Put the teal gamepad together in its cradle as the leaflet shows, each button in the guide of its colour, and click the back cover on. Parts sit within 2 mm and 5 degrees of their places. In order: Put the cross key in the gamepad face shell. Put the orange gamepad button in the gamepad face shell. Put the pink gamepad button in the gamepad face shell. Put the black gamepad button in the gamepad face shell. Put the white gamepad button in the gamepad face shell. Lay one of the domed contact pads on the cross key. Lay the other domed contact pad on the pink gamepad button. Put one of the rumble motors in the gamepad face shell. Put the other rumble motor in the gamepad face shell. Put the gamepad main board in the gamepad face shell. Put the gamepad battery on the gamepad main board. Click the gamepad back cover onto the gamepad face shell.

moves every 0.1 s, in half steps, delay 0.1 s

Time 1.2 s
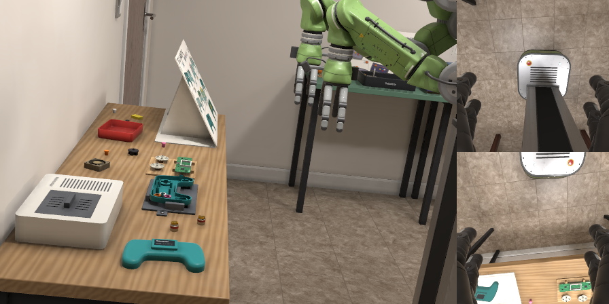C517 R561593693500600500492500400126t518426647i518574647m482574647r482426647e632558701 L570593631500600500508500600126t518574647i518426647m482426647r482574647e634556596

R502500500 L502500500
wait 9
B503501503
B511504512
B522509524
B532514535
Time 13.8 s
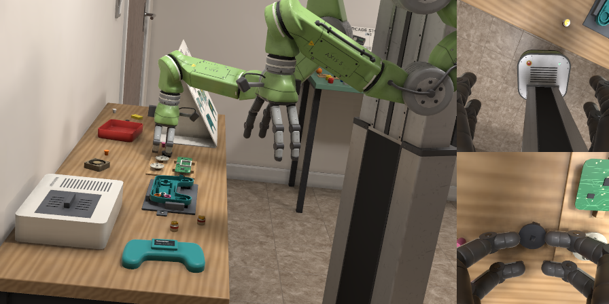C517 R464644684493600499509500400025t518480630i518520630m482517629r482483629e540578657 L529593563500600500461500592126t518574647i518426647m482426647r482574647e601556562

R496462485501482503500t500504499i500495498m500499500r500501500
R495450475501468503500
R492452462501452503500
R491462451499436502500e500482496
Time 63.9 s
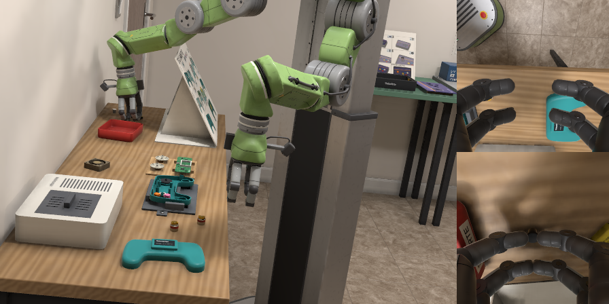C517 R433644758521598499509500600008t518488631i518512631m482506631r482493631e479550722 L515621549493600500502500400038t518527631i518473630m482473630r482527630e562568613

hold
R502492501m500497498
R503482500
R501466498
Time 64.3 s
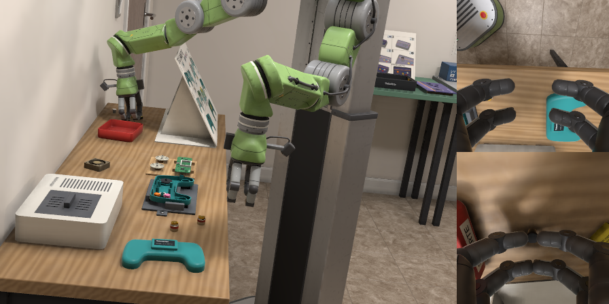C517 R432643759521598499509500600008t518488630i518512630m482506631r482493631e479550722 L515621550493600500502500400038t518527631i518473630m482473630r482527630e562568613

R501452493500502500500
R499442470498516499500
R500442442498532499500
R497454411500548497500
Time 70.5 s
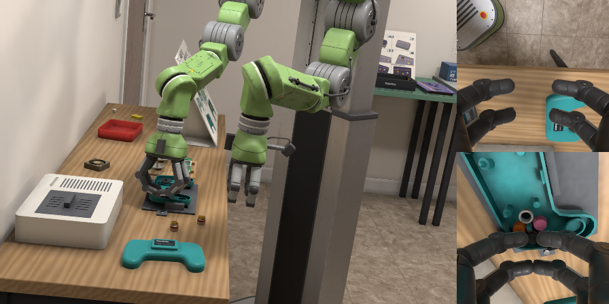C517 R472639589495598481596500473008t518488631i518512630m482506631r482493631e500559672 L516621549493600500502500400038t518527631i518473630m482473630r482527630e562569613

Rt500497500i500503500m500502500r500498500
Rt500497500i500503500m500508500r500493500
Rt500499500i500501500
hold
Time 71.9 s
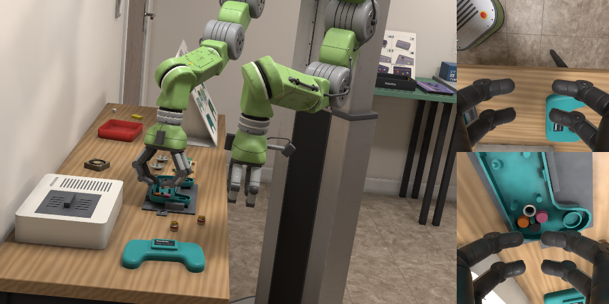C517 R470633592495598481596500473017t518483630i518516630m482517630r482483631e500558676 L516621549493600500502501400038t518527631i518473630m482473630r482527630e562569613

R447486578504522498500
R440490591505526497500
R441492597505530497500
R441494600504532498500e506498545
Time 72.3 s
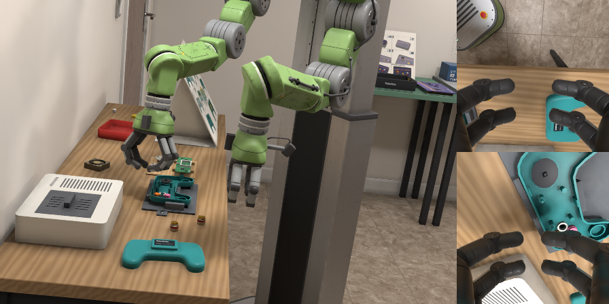C517 R459630608493598484591499458017t518483630i518516630m482517630r482483631e501559687 L516621549493600500502501400038t518527631i518473630m482473630r482527630e562569613

R441496602504534498500e509494542 Le500496500
R443496604504534498500
R447496602506534500500
R448496603506534500500
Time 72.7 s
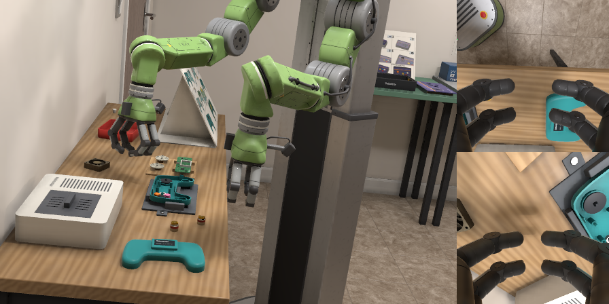C517 R447629630492599488578499437017t518483630i518516630m482517630r482483631e504558695 L515621549493600500502500400038t518527631i518473630m482473630r482527630e562569613

R454496606504534498500
R460496611505534497500
R468492612505536497500
R473488611504538498500
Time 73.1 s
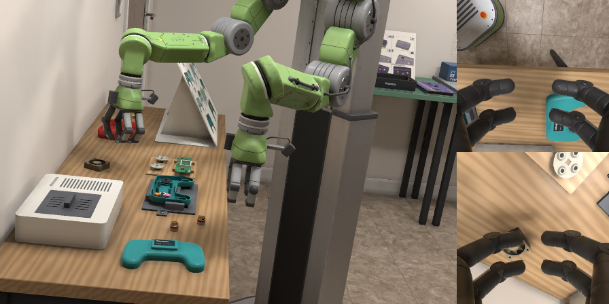C517 R437628652492599492560499420017t518483630i518516630m482517630r482483631e507558701 L515621549493600500502500400038t518527631i518473630m482473630r482527630e562569613

R479490614505540497500
R481490615504540495500
R482490613504538495500e506488502 Le500502500
R485490616504536495500
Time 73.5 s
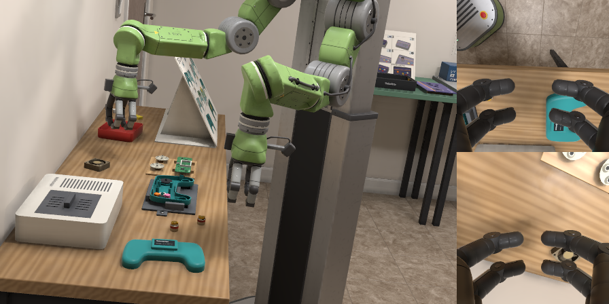C517 R433625676493600496535498406017t518483630i518516630m482517630r482483631e511556703 L516621549493600500502500400038t518527631i518473630m482473630r482527630e562569613

R485492616504532495500
R484496618504526495500
R482498619504518498500
R482498619504514498500
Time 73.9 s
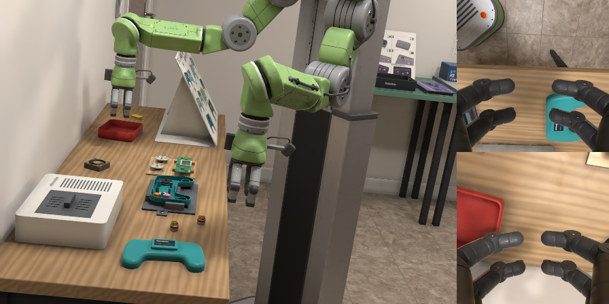C517 R430624701496600498514499401017t518483630i518516630m482517630r482483631e509555702 L515621549493600500502500400038t518527631i518473630m482473630r482527630e562569613

R484498620503512500500
R484500620501510498500
R484500620501510498500
R484500620503508500500
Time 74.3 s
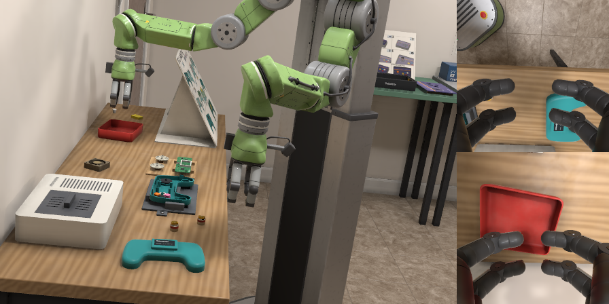C517 R426624726497600498506499400017t518483630i518516630m482517630r482483631e500555706 L515621549493600500502500400038t518527631i518473630m482473630r482527630e562569613

R485500622503506500500
R485498622503506500500
R484498620e445482553 Le500502500
R484500620503502500500
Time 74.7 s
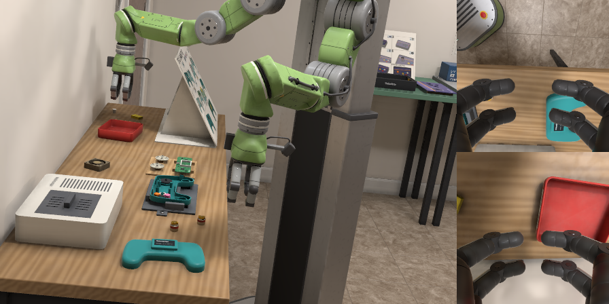C517 R423624751497600499501499400017t518483630i518516630m482517630r482483631e490553715 L515621549493600500502500400038t518527631i518473630m482473630r482527630e562569613

R485510619
R485522613
R486532596
R489536580
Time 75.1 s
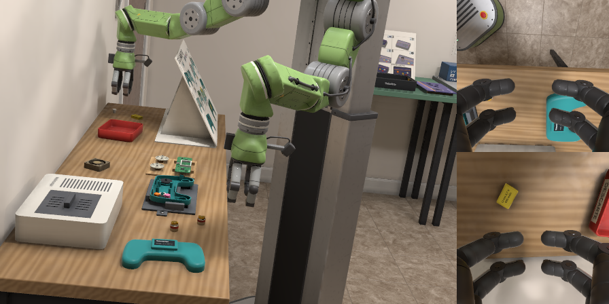C517 R419627775498600499500499400017t518483630i518516630m482517630r482483631e478550729 L515621550493600500502500400038t518527631i518473630m482473630r482527630e562569613

R492534564
R495526549
R497518531
R497510519
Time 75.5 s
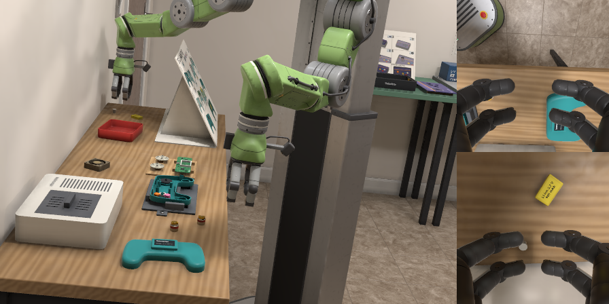C517 R418635788498600499500499400017t518483630i518516630m482517630r482483631e472547738 L515621550493600500502500400038t518527631i518473630m482473630r482527630e562569613

hold
hold
R503498500
hold
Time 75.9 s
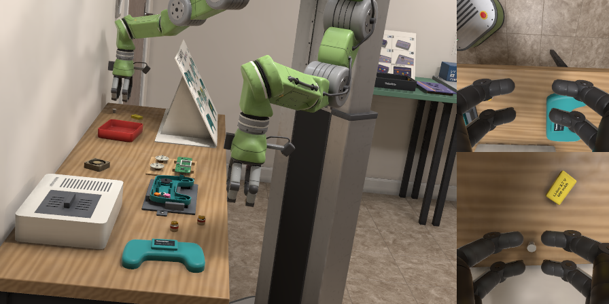C517 R417635789497600500500500400017t518483630i518516630m482517630r482483631e472547739 L515621550493600500502500400038t518527631i518473630m482473630r482527630e562569613

hold
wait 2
R504498498
hold
hold
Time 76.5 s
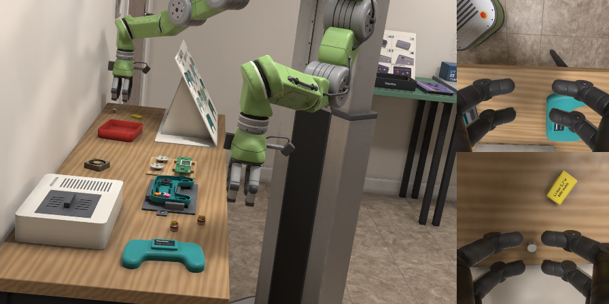C517 R417636789497600500500500400017t518483630i518516630m482517630r482483631e472547739 L515621550493600500502500400038t518527631i518473630m482473630r482527630e562569613

hold
R499502502
R495508503
R496518502
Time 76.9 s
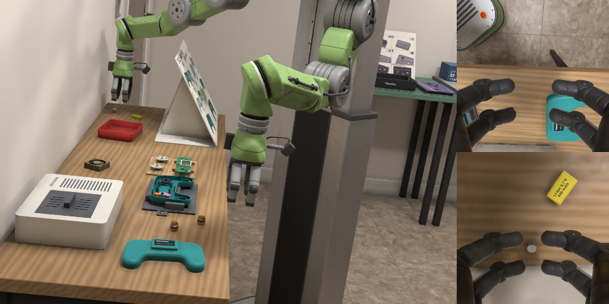C517 R417637790497600500500500400017t518483630i518516630m482517630r482483631e471547740 L515621550493600500502500400038t518527631i518473630m482473630r482527630e562569613

R499526502
R503532500
R503530500
R503520500
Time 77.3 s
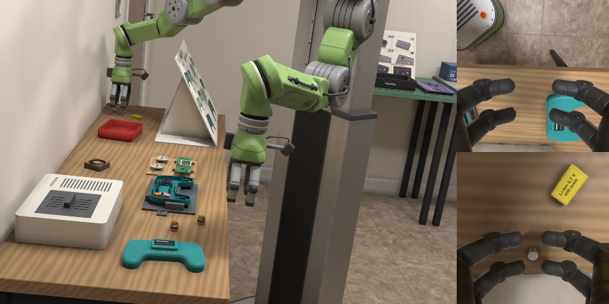C517 R416643790497600500500500400017t518483630i518516630m482517630r482483631e468547742 L515621550493600500502500400038t518527631i518473630m482473630r482527630e562569613

R503512500
hold
hold
hold
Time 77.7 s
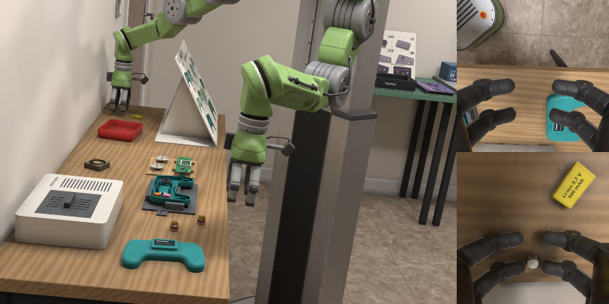C517 R416645790497600500500500400017t518483630i518516630m482517630r482483631e468547742 L515621550493600500502500400038t518527631i518473630m482473630r482527630e562569613

R503498500
Rt500504500i500498500m500498500r500503500
Rt500506500i500495500m500495500r500505500
Rr500505500
Rt500504500i500495500m500495500r500505500
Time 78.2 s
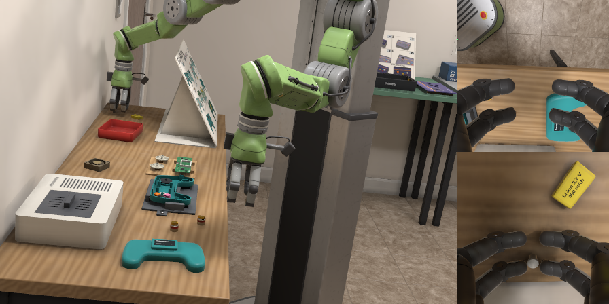C517 R416645790497600500500500400009t518488630i518513630m482513630r482487631e468547742 L515621550493600500502500400038t518527631i518473630m482473630r482527630e562569613

Rt500503500i500495500m500495500r500505500
Rt500503500i500495500m500501500r500500499
Rt500503500i500495500r500500499
Rt500504500i500495500m500500499
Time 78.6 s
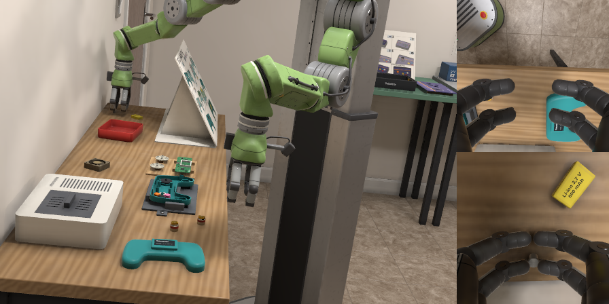C517 R416645790497600500500500400000t518492631i518507631m482513631r482488630e468547742 L515621550493600500502500400038t518527631i518473630m482473630r482527630e562569613

Rt500504500
Rt500500499i500498498m500497499r500503499
Rt500500498i500498497
Rt500501498i500496498m500495499r500505499
Rt500502499
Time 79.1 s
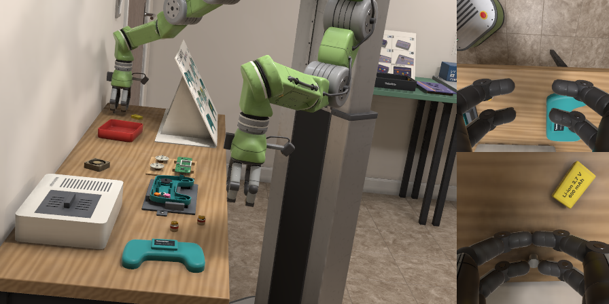C517 R416645790497600500500500400000t518493630i518506630m482513631r482488631e468547742 L515621550493600500502500400038t518527631i518473630m482473630r482527630e562569613

Ri500497499
Rm500495498
R503498500
R503492500
R503482500
R501466498
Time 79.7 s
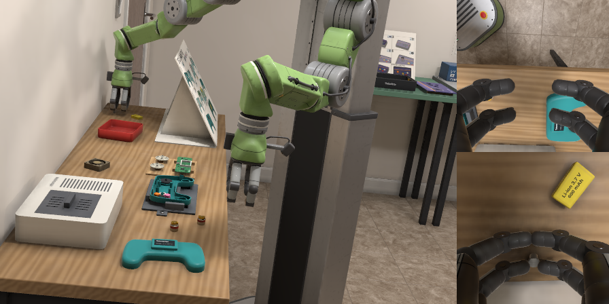C517 R416644790497600500500500400000t518493630i518505630m482513631r482489631e469547742 L515621550493600500502500400038t518527631i518473630m482473630r482527630e562569613

R502450494
R506434484
R509424471
R514416449
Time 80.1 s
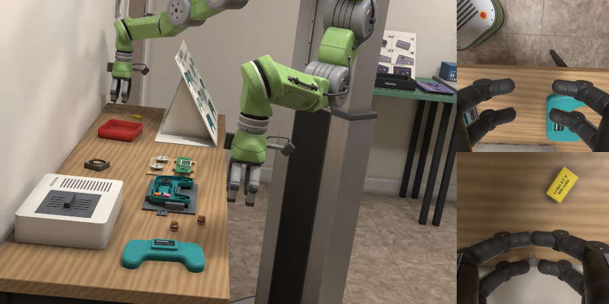C517 R417633788497600500500500400000t518493630i518505630m482512631r482489632e474548736 L515621550493600500502500400038t518527631i518473630m482473630r482527630e562569613

R519418429
R524440407
R523464390
R519486382t500501499
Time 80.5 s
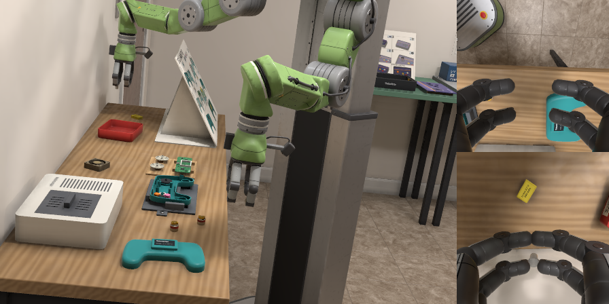C517 R421618771496600501500501400000t518493630i518505630m482512631r482489632e485550721 L515621550493600500502500400038t518527631i518473630m482473630r482527630e562569613

R516496380
R513500377
R512500379
R512502379
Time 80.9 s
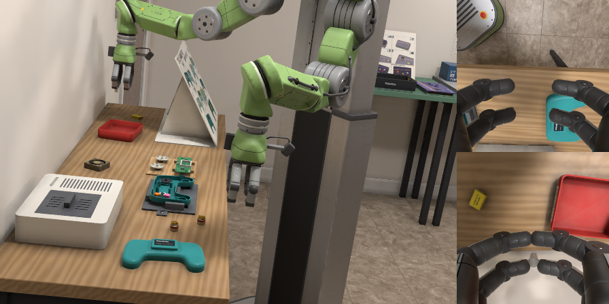C517 R423617746497600501500501400000t518492630i518505630m482512631r482489632e495553709 L515621549493600500502500400038t518527631i518473630m482473630r482527630e562569613

R512502379
R510500377498502499500
R512500376
R514502375
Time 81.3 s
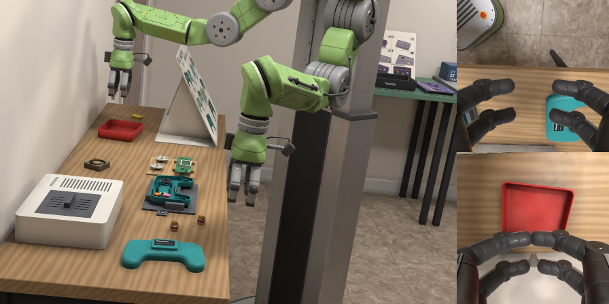C517 R425617720497600501499501400000t518492630i518505630m482512631r482489632e503555703 L515621549493600500502500400038t518527631i518473630m482473630r482527630e562569613

R516502380
R519502379
R520504378
R522508379
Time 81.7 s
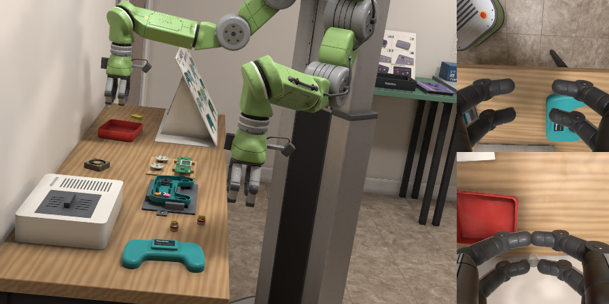C517 R428617694497600501499501400000t518492630i518505630m482512631r482489632e507556702 L515621549493600500502500400038t518527631i518473630m482473630r482527630e562569613

R522512379
R523514380
R528518382
R532518383
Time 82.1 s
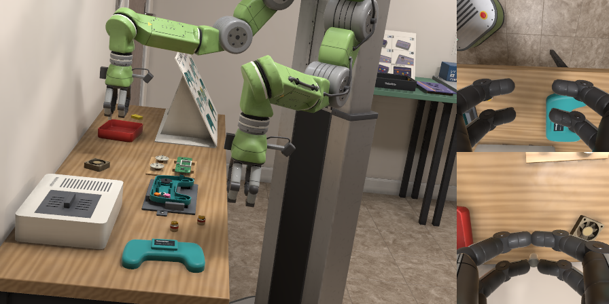C517 R433620668497600501499501400000t518492630i518505630m482512631r482489632e504558699 L515621549493600500502500400038t518527631i518473630m482473630r482527630e562569613

R536518384
R545516386
R552516390
R563516396
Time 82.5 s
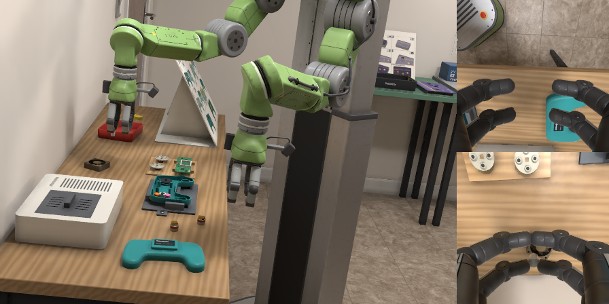C517 R441623644497600501499501400000t518492630i518505630m482512631r482489632e500560693 L515621549493600500502500400038t518527631i518473630m482473630r482527630e562569613

R572514401
R579514404i500498499
R582516407
R581518411
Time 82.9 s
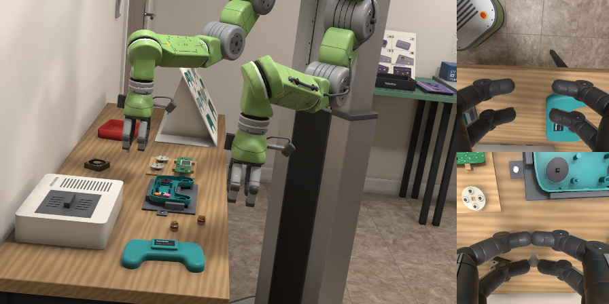C517 R456627623497600501499501400000t518492630i518505630m482512631r482489632e500561686 L515621549493600500502500400038t518527631i518473630m482473630r482527630e562569613

R580520416
R572524425
R563528435
R546530452
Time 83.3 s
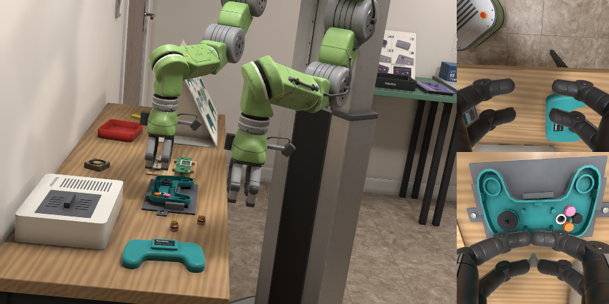C517 R471631606497600501499501400000t518492630i518505630m482512631r482489632e501561676 L516621549493600500502500400038t518527631i518473630m482473630r482527630e562569613

R531532466
R518526482
R511518491
hold
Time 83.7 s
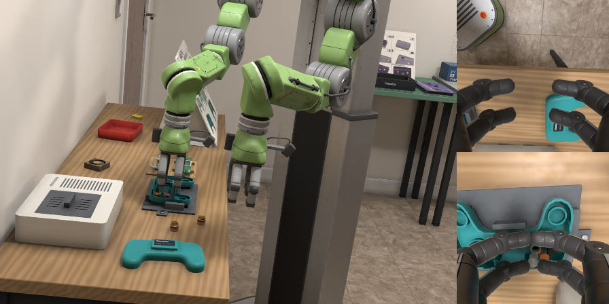C517 R477638599497600501499501400000t518492630i518505630m482512631r482489632e501561672 L516621549493600500502500400038t518527631i518473630m482473630r482527630e562569613

hold
hold
R502500501
hold
